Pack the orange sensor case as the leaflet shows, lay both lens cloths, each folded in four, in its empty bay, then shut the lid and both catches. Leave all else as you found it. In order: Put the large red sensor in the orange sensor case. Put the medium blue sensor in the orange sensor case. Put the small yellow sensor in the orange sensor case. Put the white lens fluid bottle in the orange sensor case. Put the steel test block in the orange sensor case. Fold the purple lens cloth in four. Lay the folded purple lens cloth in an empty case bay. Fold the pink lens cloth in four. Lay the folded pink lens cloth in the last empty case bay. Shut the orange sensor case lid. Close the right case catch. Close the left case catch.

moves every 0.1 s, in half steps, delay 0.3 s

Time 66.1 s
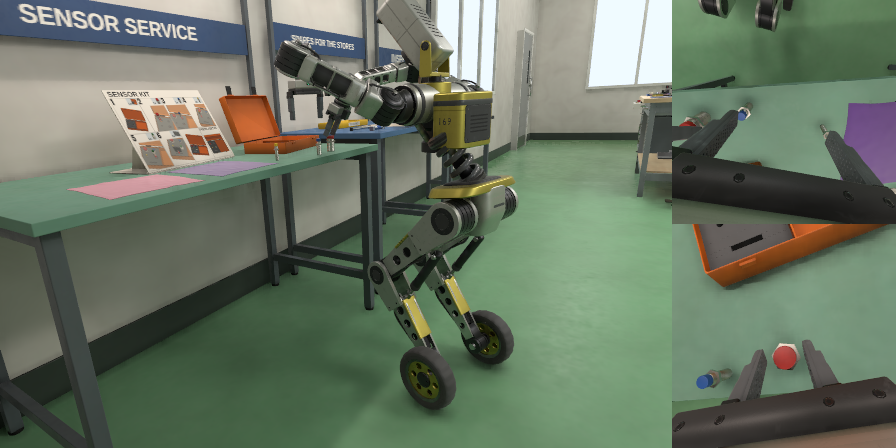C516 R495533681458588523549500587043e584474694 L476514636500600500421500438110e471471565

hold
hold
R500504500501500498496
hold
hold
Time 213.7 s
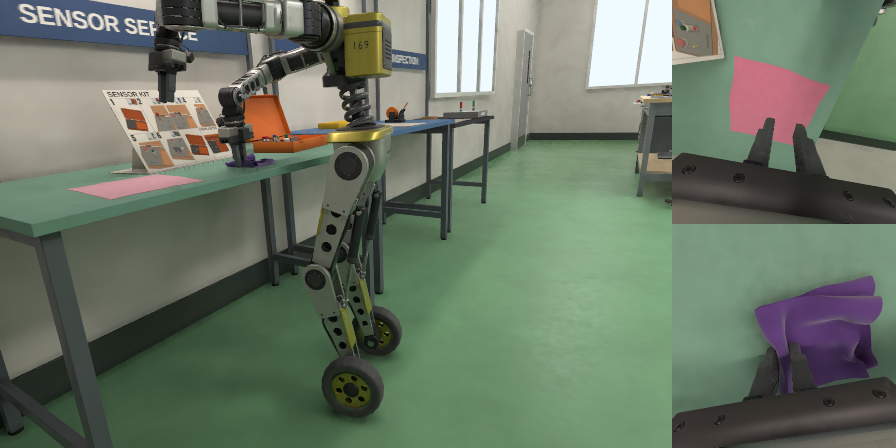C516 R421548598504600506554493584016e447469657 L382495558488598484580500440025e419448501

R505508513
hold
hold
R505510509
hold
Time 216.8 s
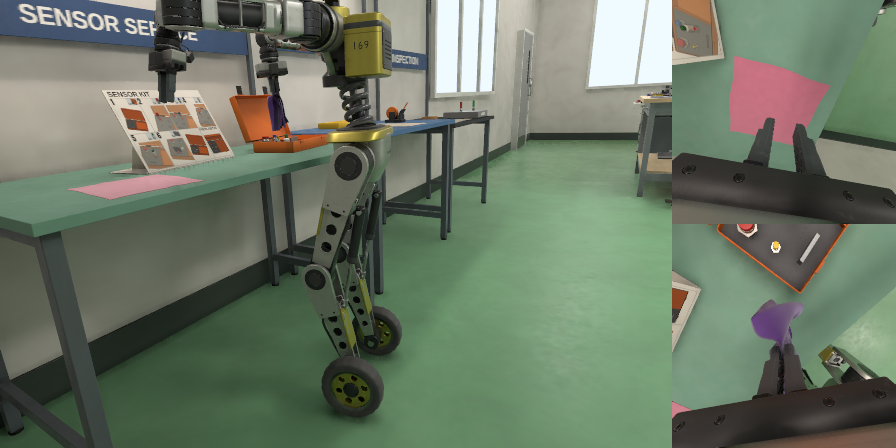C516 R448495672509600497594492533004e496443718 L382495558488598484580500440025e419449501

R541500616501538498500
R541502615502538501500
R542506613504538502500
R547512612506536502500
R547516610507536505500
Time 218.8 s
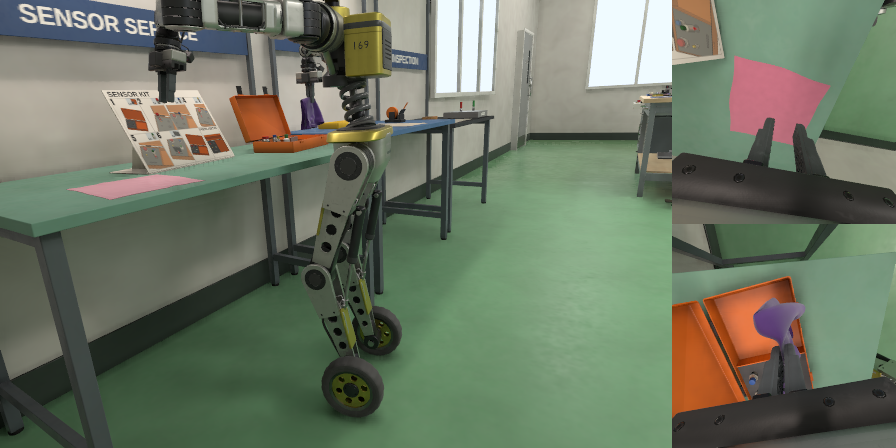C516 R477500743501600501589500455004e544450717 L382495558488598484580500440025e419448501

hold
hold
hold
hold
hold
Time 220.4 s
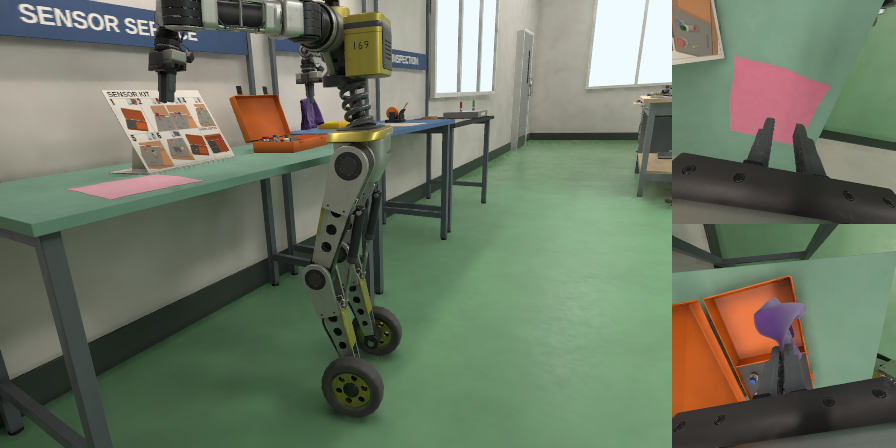C516 R477501743501600501589500455004e544450717 L382495558488598484580500440025e419448501

R487564505497500497500
R479562509496500494500
R474558511497500492500
R471552512496500490500
R470546514496500490500
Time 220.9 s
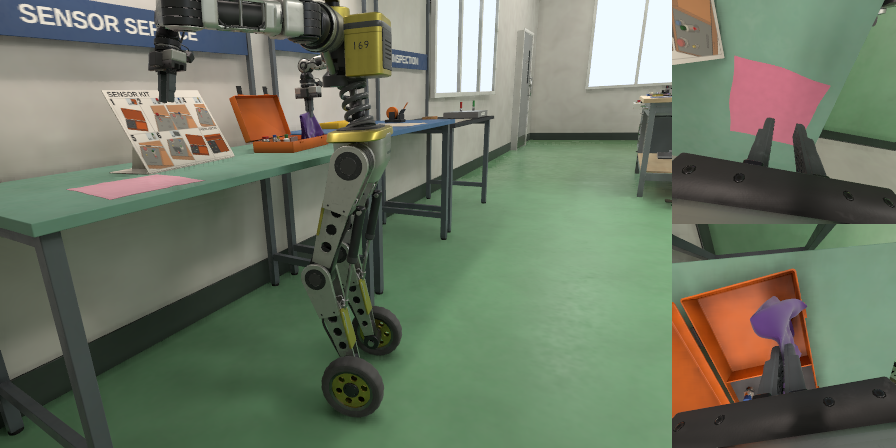C516 R475518743502600499589498455004e540451718 L382495558488598484580500440025e419448501

R470544516495500491500
R468542515495500491500
R467540517496500490500
R467538517496500490500
R468536515496500490500
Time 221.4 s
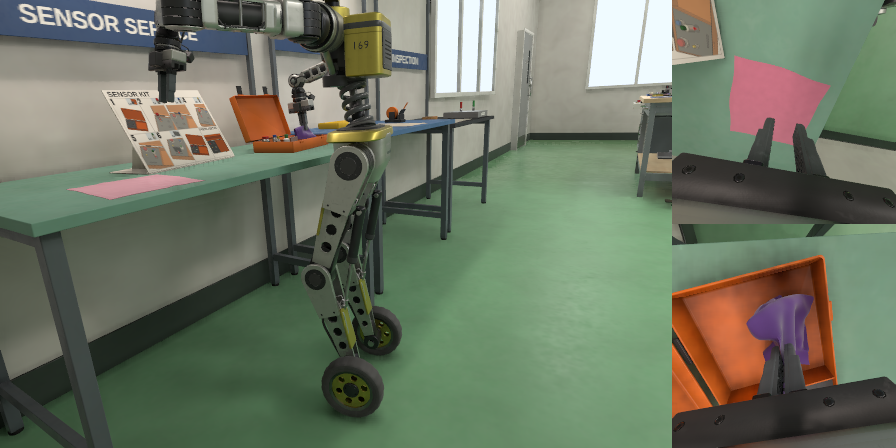C516 R467532747511599494589488456004e524455721 L382495558488598484580500440025e419448501

R469534513497500492500
R476528512499500493500
R483518510500500496516
R491510505
R497502501500500500500
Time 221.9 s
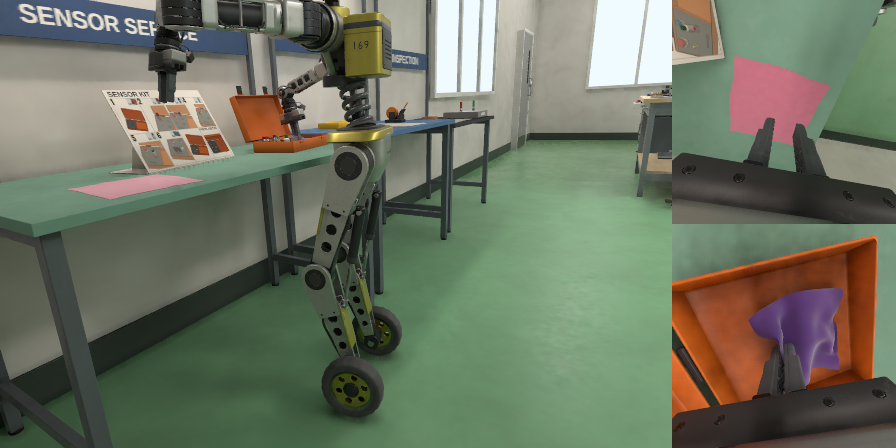C516 R459542751520597489587477456004e503462719 L382495558488598484580500440025e419448501

hold
R497500501500500500506
R491500505
R484498508
R476494510
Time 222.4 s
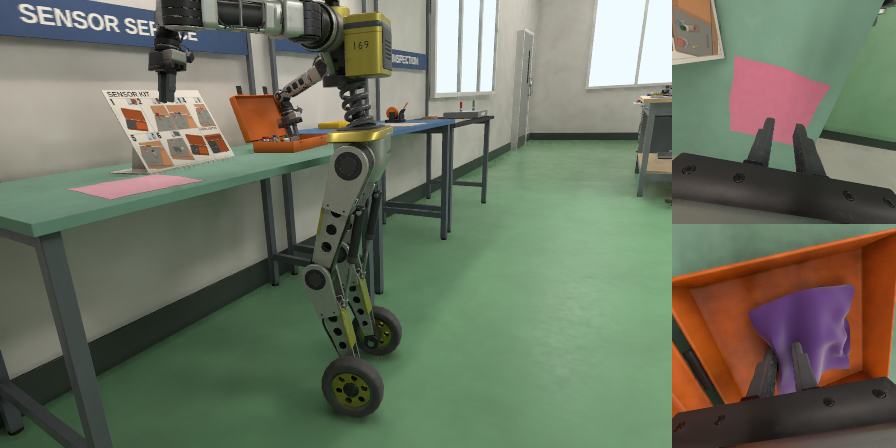C516 R457544752522597489587475457020e497464717 L382495558488598484580500440025e419448501

R476490510
R484492507
R495498502500500500503
hold
hold
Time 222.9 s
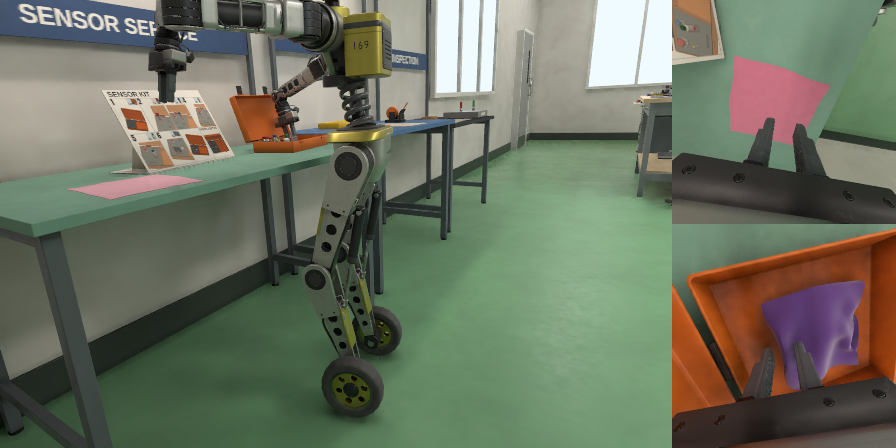C516 R452543754522597488587475457026e489466714 L382495558488598484580500440025e419449501

R500500500
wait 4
R502500501
R501500503
hold
hold
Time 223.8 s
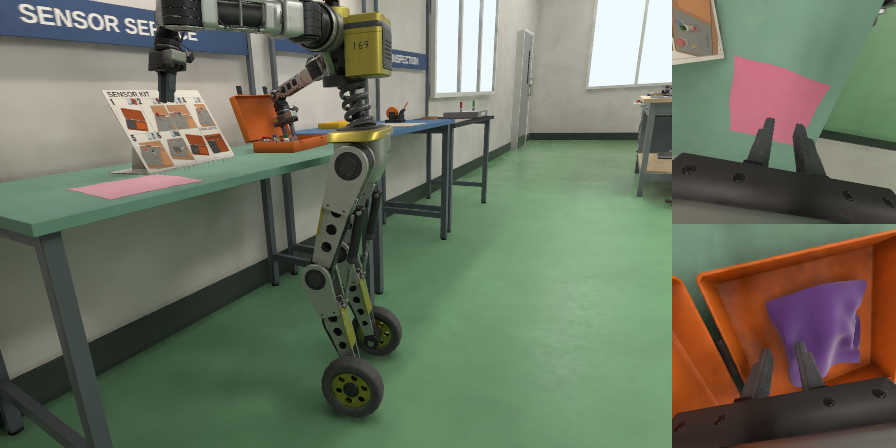C516 R452543755522597488587475457029e488466713 L382495558488598484580500440025e419449501

hold
R497476501504498506500
R496450500507500514500e565450536
R494424493509502519500 L503500499
R490418476509502521500 L503504497501496503503
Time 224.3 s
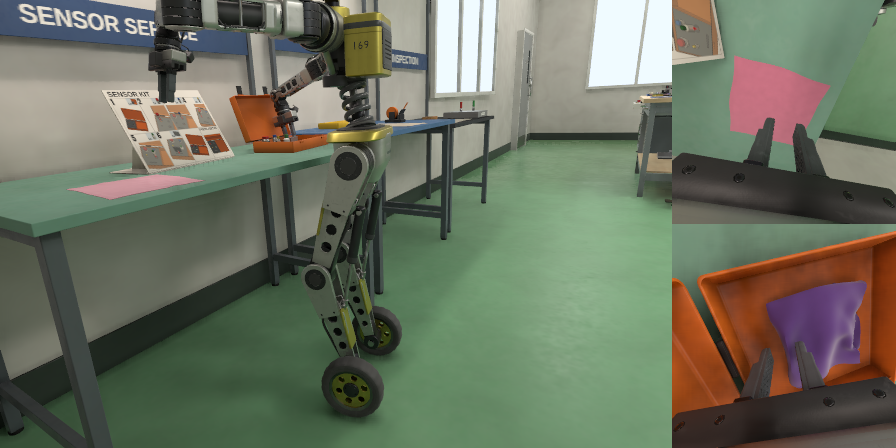C516 R452543755522597488587475457029e488467713 L382495558488598484580500440025e419449501

R484438444507502516500 L508518490504482506500
R482466408501504507503 L515530485505466509504
R479484388499506502500 L518536482507454509500
R479492379498506499500 L519538484510450508506
R480496375498506499500 L517534485510446506500
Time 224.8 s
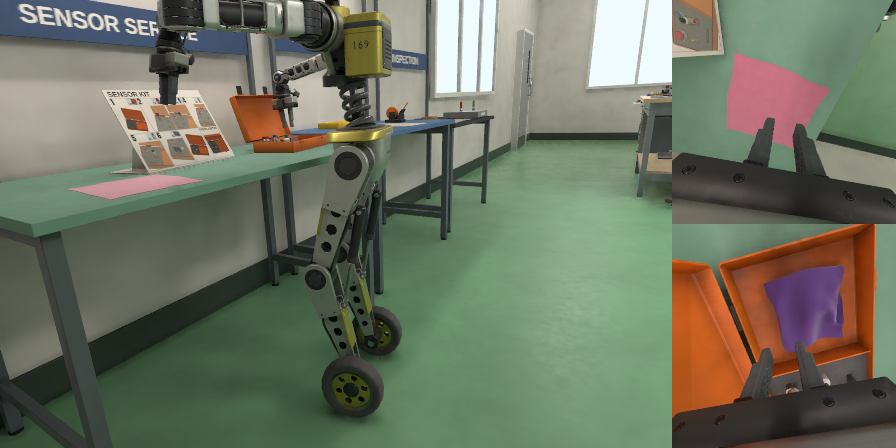C516 R449525747507600496588492454030e508454720 L384497557487598485585503447025e420449500

R482498376500506500503 L514532486511444505503
R482500376500506500500e479498498 L514532486510440502500
R482502376500506500500e463496495 L514532486510438502500
R484504377500506500500e457496493 L514530488513436501500
R486504377500506500503 L513528490513432501504
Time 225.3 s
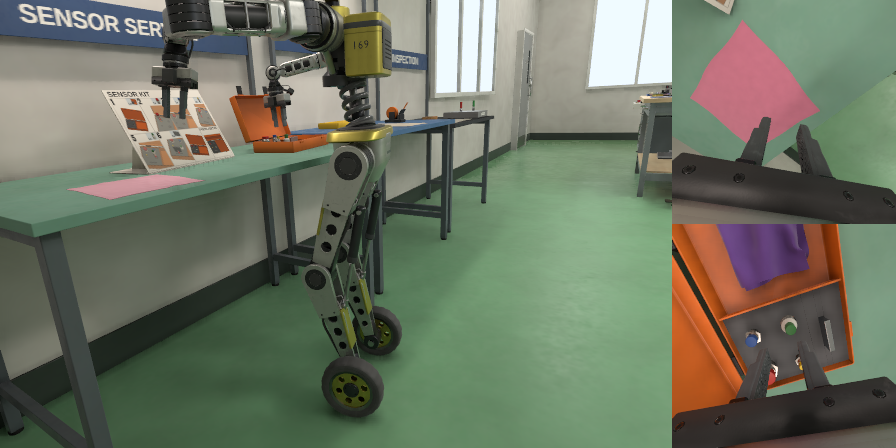C516 R443523714506600497586493449035e511453721 L388507553488598487599512495034e424453494

R488506376499506502500 L512526492511430500500
R488508376499506502500 L511528494511430500500
R488508376502506501500 L509526493511430500500
R488508376502504501500 L509524493512430498500
R490508377501504503500e416508457 L509524495510428498500e511502489
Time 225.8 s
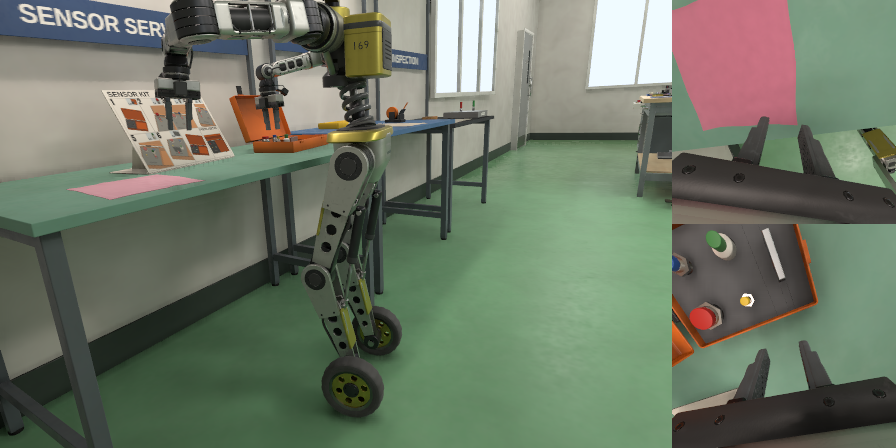C516 R439525681505600497583494444038e499453719 L392515550494599492583510555038e428456490

R492508378501506503500 L510522498507428499503e508496492
R492508378501506503500 L510520498506428500500e510500491
R495508377499506502500 L510520498504426500500
R495506377499504502500 L512520498505426498500
R495508377501504503500 L511520500504428500500
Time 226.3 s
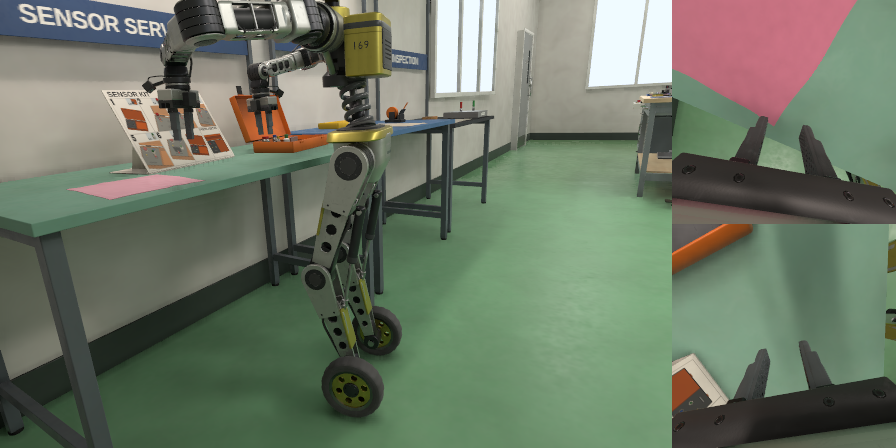C516 R436526651504600499581496441038e476456708 L394520549498600498538503593041e430457488

R497506377501504503500 L510518502503428499500
R498506378499506502500 L512518503501428498500
R498504378498506504500 L514516504498428499500
R500502381 L514514504498432499500
R501502403499502502500 L509510504500446500500
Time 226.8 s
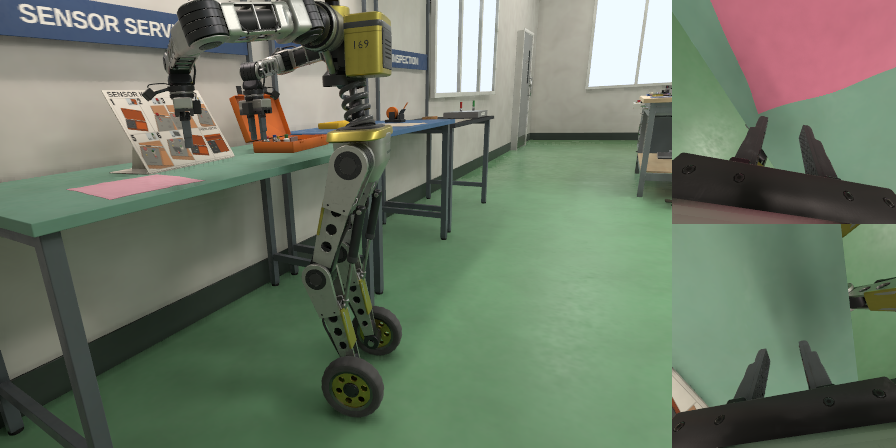C516 R435529615502600500578498437038e455461686 L397526548500600501465499593041e433459486

R501502435 L507508503500464500500
R500500470499502502500 L504504502500482500500
R499500491
R500500500500500500500 L500500500
hold
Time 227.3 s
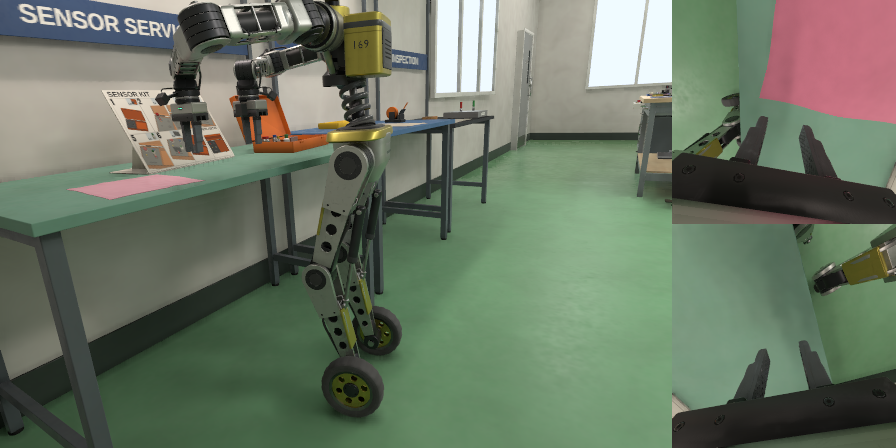C516 R434529590501600500576500435038e446464661 L400529549500600500425500566041e433461486

hold
B500500504
B500500511
B500500520
B499500527
L501500498 B499500535
R501500498 B499500542
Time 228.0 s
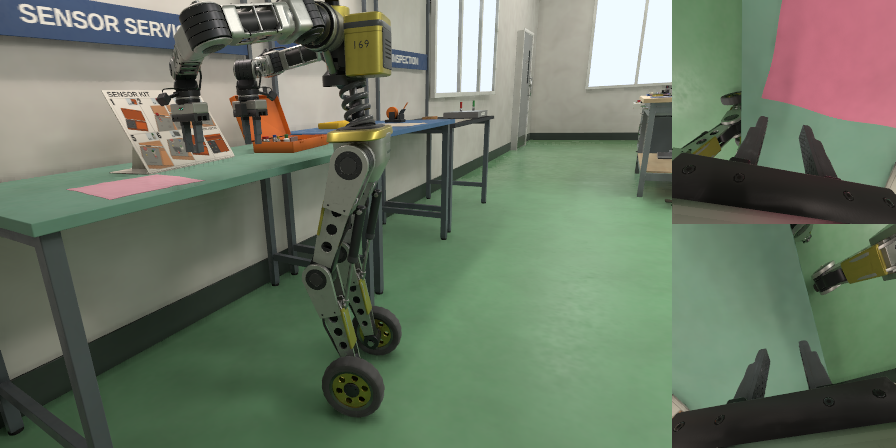C516 R434529588500600500576500436038e445464659 L400529548500600500424500564041e434461485

B499500549
B499500555
L501500498500498500500 B499500561
B498500567
B498500571
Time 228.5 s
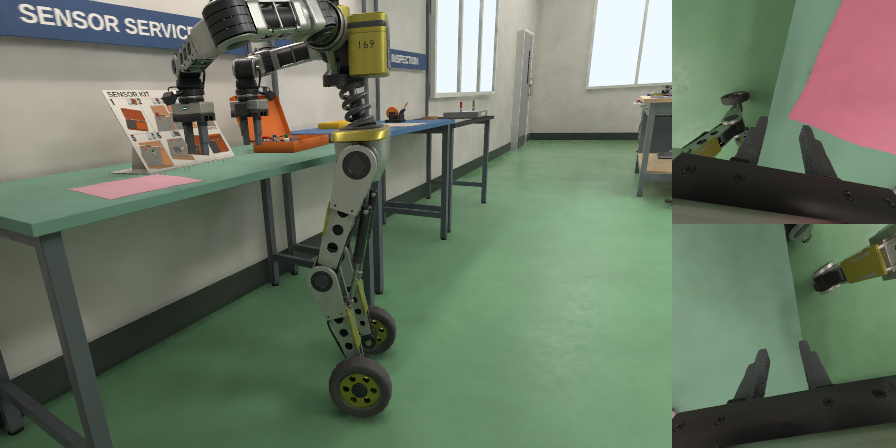C516 R436529577500600500585500447038e437464649 L408529532500600500415500553041e450461475

R501500498 B498500575
B499500578
B499500581
B498500583
B498500584
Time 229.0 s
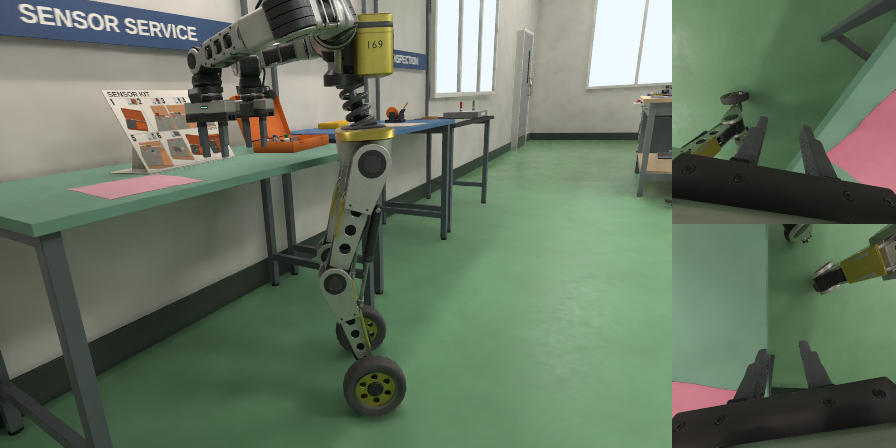C516 R442529558500600500595500470038e425464628 L427529508500600500404500529041e482461463

B498499584
B498499583
B498500582
L502500501 B498500580
B499500577
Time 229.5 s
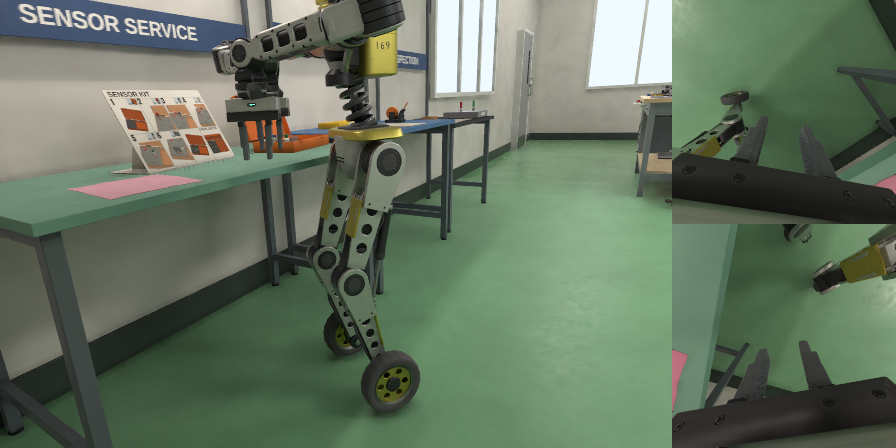C516 R456529538500600500600500501038e419464599 L457529485500600500400500499041e523461460

B499500573
B499500569
B498500564
B498500558
B499500552
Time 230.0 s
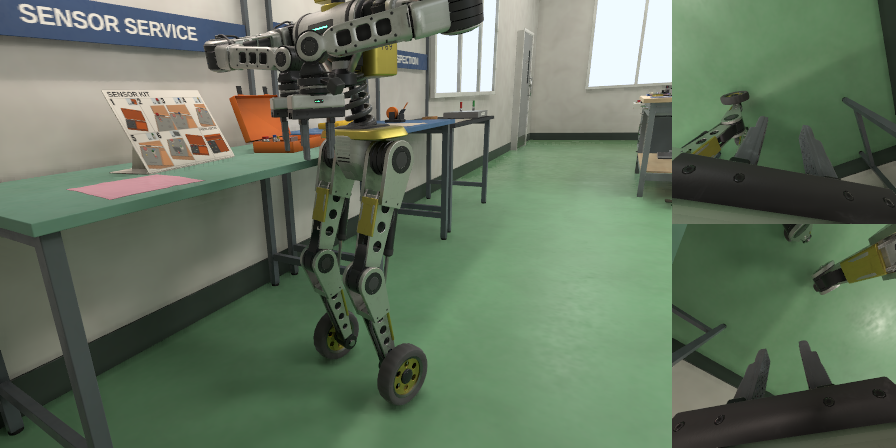C516 R475529524500600500595500530038e421464572 L491529474500600500405500469041e562461469

L498500499 B499500546
R498500499 B499500539
B499500531
B500500523
R497500501 L498500499 B500500516
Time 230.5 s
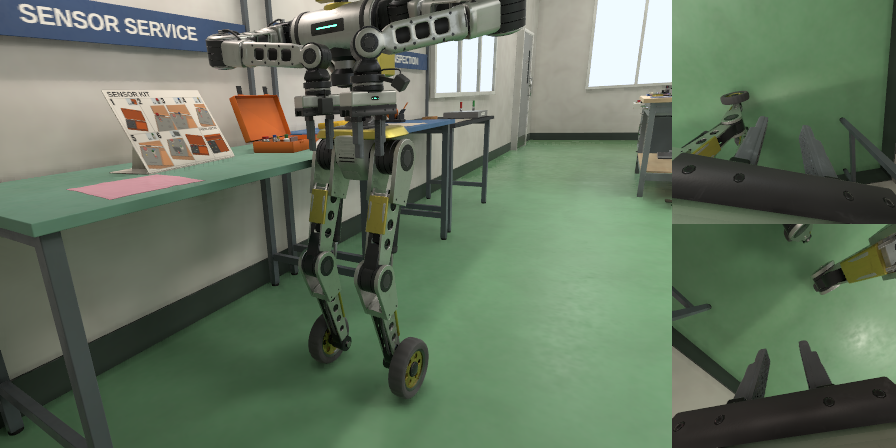C516 R490529518500600500587500549038e428464553 L516529472500600500413500450041e587461482

L496500498 B500500508
B504500502
B514500499
B527500500
L499502497501502498500 B540500500
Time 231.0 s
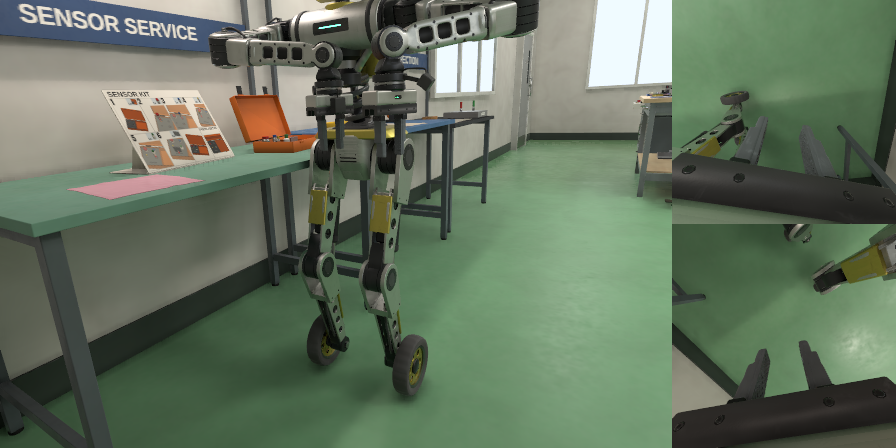C516 R496529517500600500583500556038e431464546 L526529473500600500418500443041e595461488

B550500500
B558500500
B562500500
B563500500
B562500500
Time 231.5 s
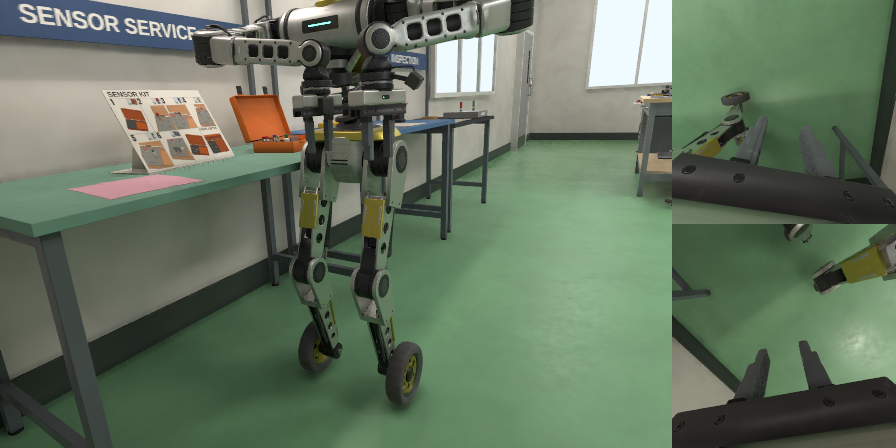C516 R487529504500600500583500556038e421464533 L516529459500600500417500444041e585461475

B558500500
B552500500
B542500500
B531500500
B518500500
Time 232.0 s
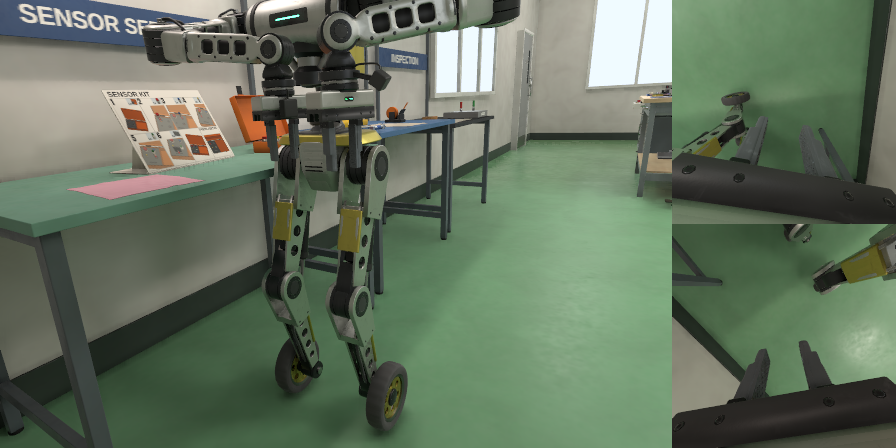C516 R468529476500600500583500556038e403464506 L497529432501600500417500444041e567461447

hold
B500500495
B499500488
B501500480
L498502499 B501500472
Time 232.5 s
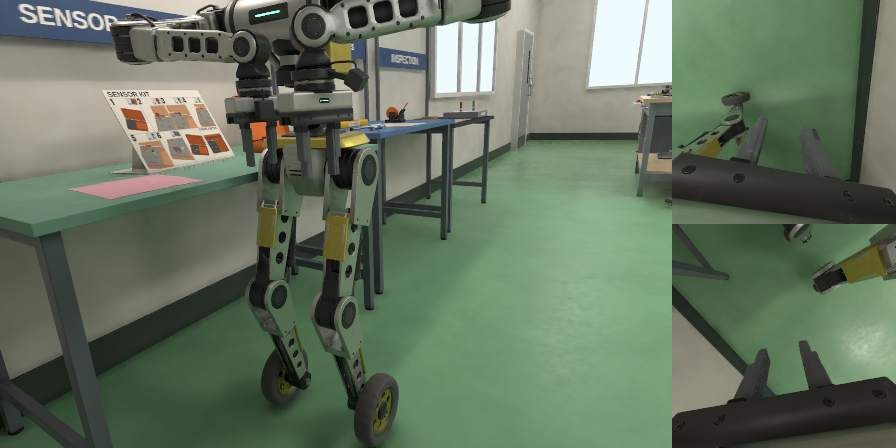C516 R459529464500600501583499556038e394464494 L489529420501600500417501444041e558461435

L497500501 B501500464
B501500457
B501500451
R498500499 L498500499 B501500445
B501500439
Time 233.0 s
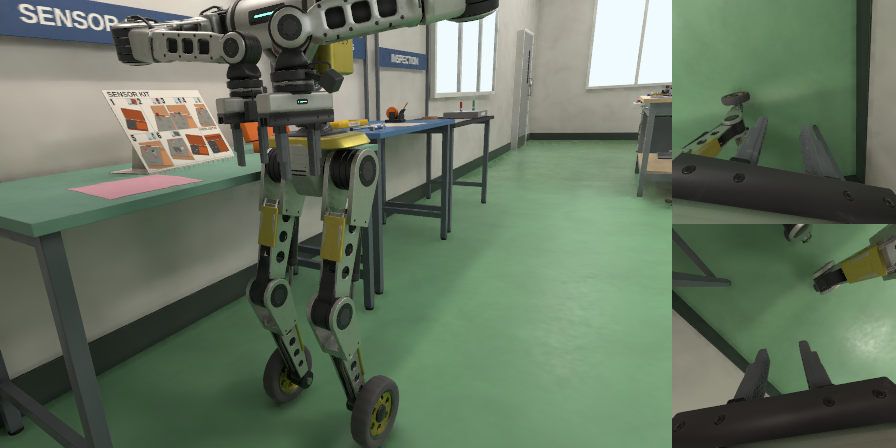C516 R453529466500600500587500549038e391464501 L479529420500600500413500451041e549461429

B501500434
B501500429
R499500502 B501500425
B501500422
B501500420
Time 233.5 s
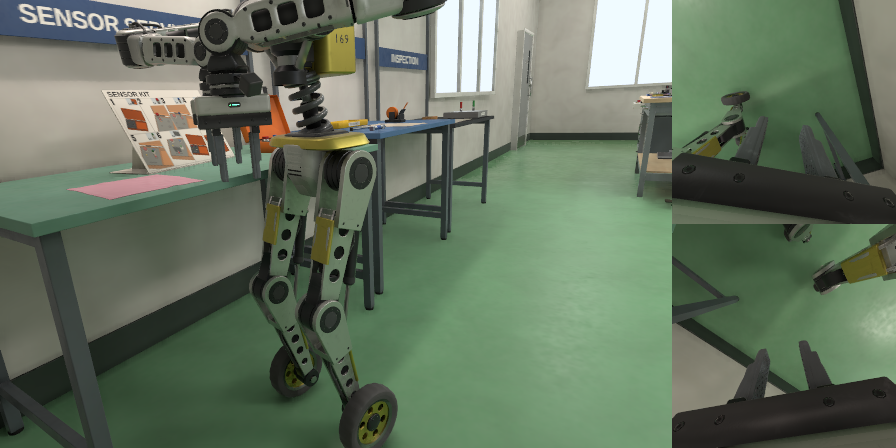C516 R438529473500600500596500529038e384464520 L453529422500600500404500471041e524461416

B501500418
B501500416
B501500415
L499500502 B501500416
B501500418
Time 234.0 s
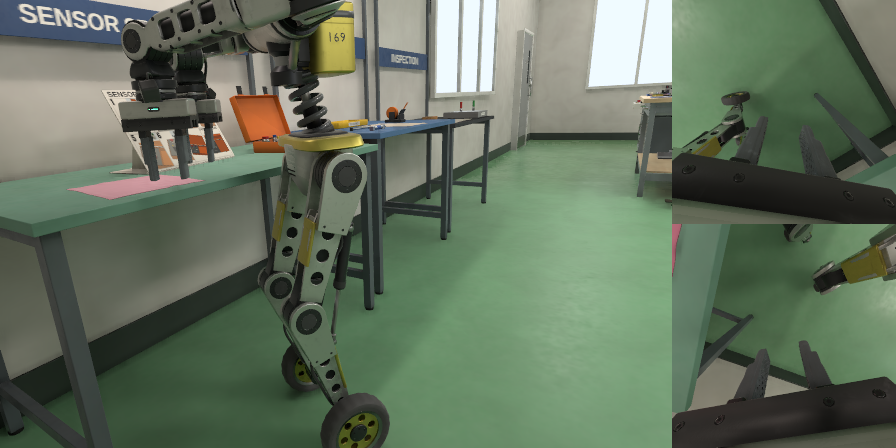C516 R420529487500600500600500500038e383464548 L420529434500600500400500500041e486461408

L500500500 B501500419
B501500421
B501500425
B501500429
B501500433
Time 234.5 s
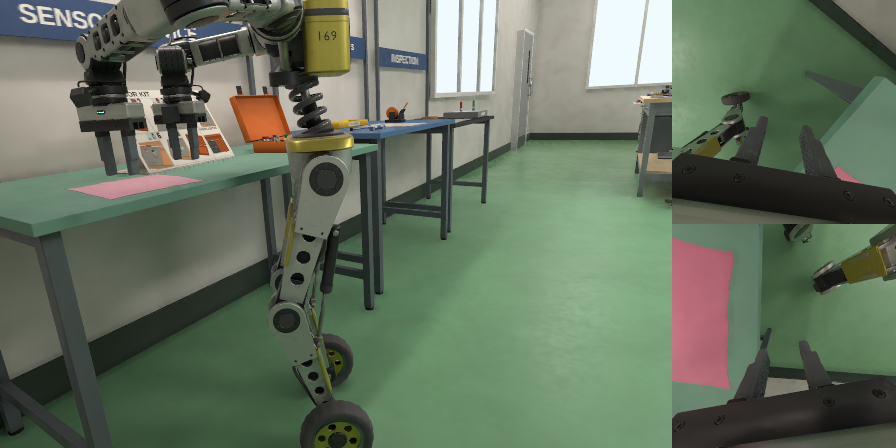C516 R407529508500600500595500469038e390464577 L390529457500600500405500531041e444461412

B501500438
B501500444
L501500498 B501500450
B501500457
B500500464
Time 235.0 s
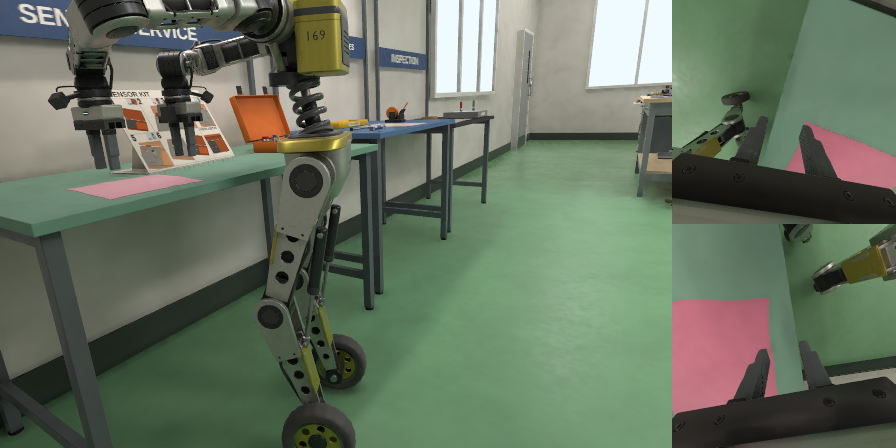C516 R401529527500600500584500445038e403464599 L372529483500600499416500555041e412461425

R499500497 B500500471
L501500498 B500500479
B500500487
B500500494
hold
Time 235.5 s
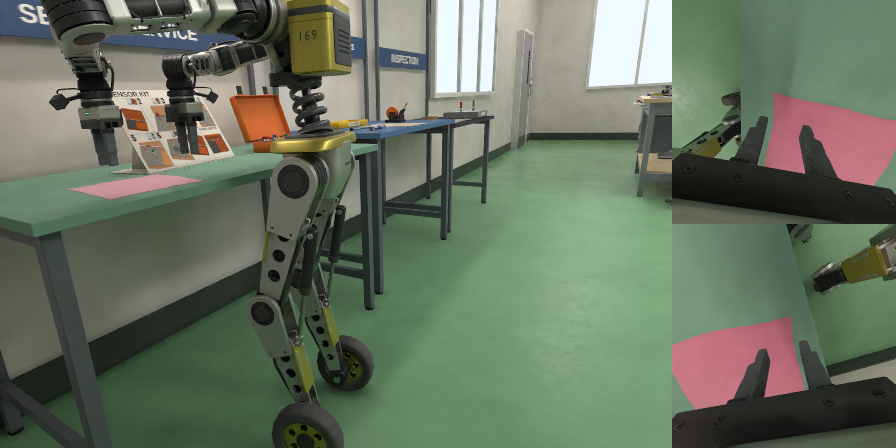C516 R400529539500600500574500433038e413464609 L364529499500600499426500567041e396461436

hold
R503502488500498500500 L505500487500498500500
R507502479500496500500 L513500475502496501500
R507502483 L510500480
R502500494 L503500493
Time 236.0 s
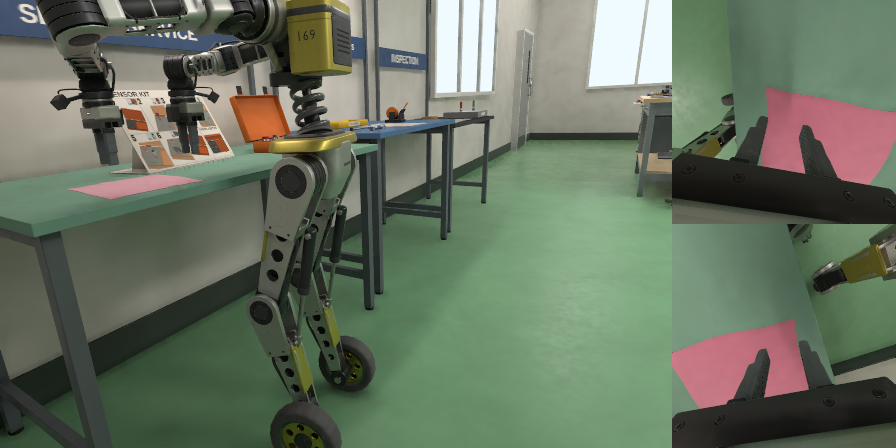C516 R400529541500600500573500431038e415464611 L363529502500600499427500569041e393461438

hold
hold
R500518500501498503500 L503520499500498500500
R500540500 L504540500
R502562501503496503500 L507562499503496503500
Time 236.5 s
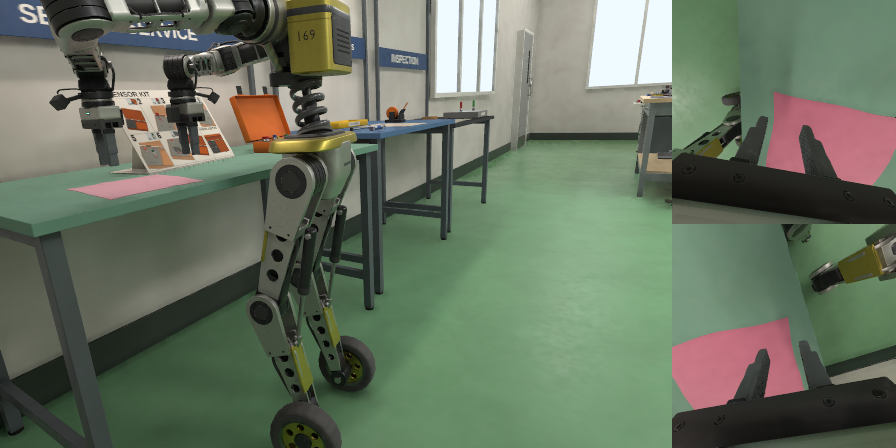C516 R401530538500600500574500433038e414465608 L365529498500600500426499568041e396460435

R502570501503496503500 L508570497
R502560501 L508560497
R499542502 L502540501502498501500
R500526500 L500526500
R500516500 L500518500
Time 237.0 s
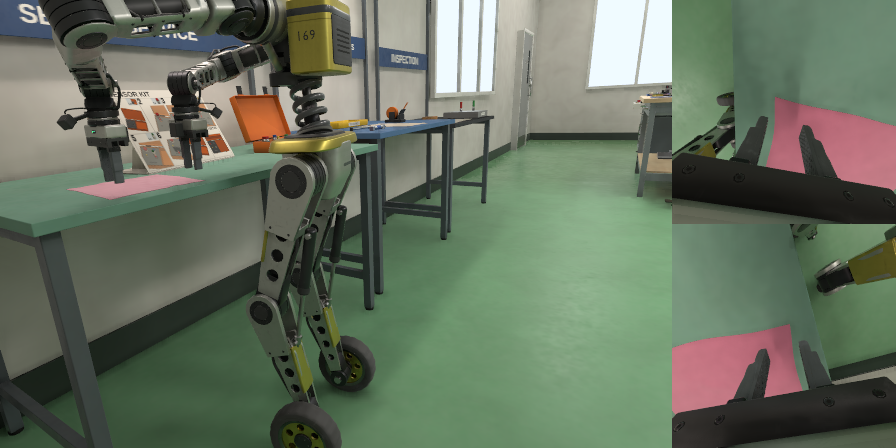C516 R401541538498600502575503434038e415470606 L366541498498600501425498566041e397463435

R500508500 L500508500
L500502500
hold
R500500500500500500503
hold
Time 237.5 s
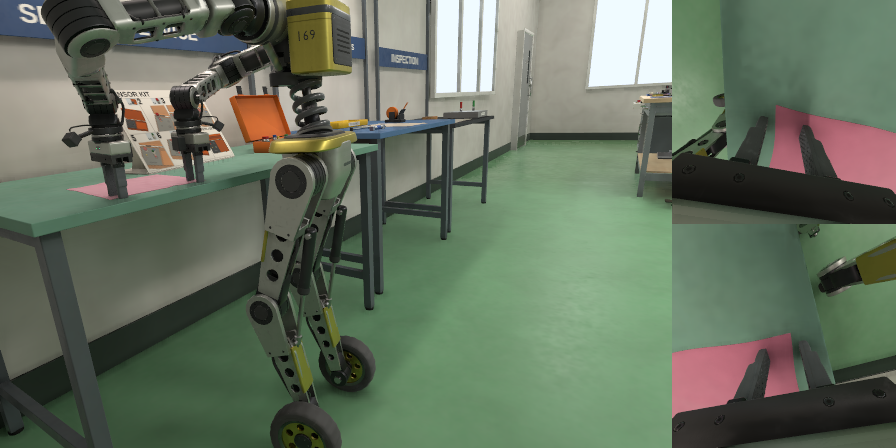C516 R401548538498600502576503435038e416473605 L367548498498600502424497565041e396466436

R501502498 L500504500
R501504498 L501506498
R503504499 L503508499
R503504497500500500489 L503508497500500500489
R503504499 L503508499
R500504500500500500489 L497508501500500500485
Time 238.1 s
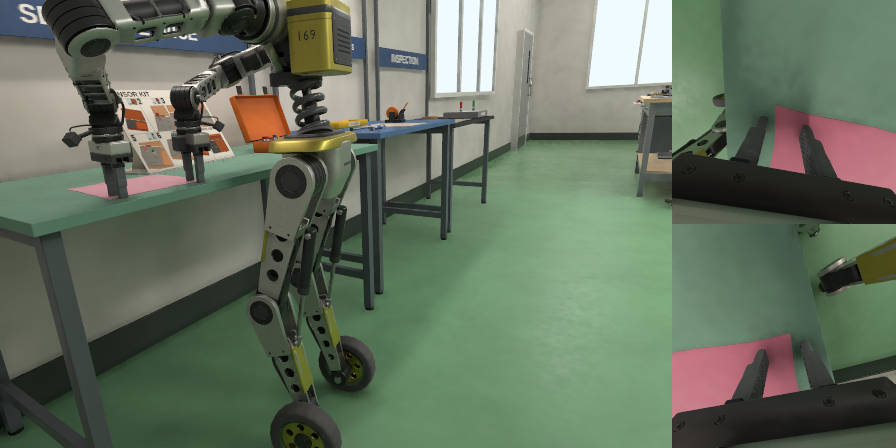C516 R401548538498600502575503434041e416474605 L367548498498600502424497565041e396466436

hold
R500504500499498497490 L500506500500500500490
hold
R500504500498500499495 L501508498499500497495
R499504502500500500495 L500508500499500497495
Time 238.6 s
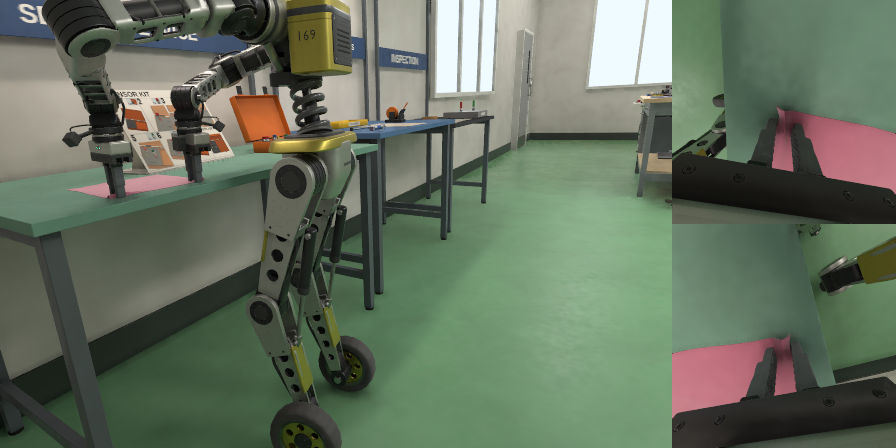C516 R401548538497600502575504434011e416473605 L366548498497600502424496565011e396466436

R499506502
R497506503 L500506500
L497506501
hold
hold
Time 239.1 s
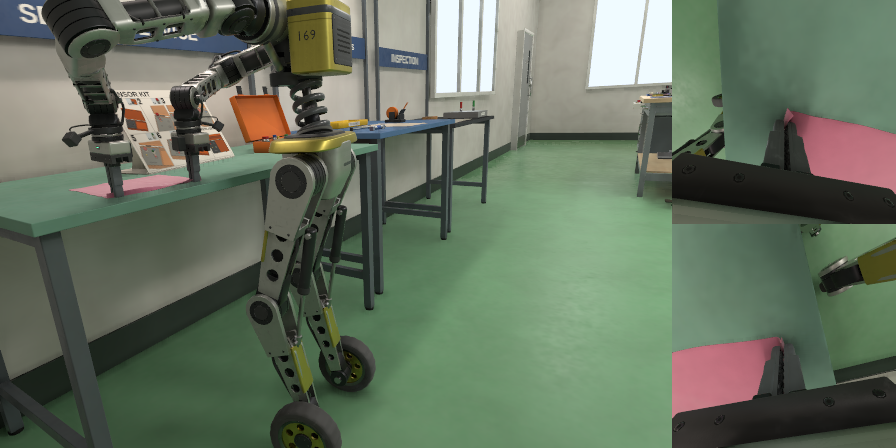C516 R400548538497600502576503435003e416473605 L366548498497600502424497565003e396466437

R496494505500502500500 L497496501
R492482508 L494482504500502500500
R489466511 L488466508
R484454517 L484454513
R474448526499500497500 L472448525499500497500
R461446536498500495500 L459446535
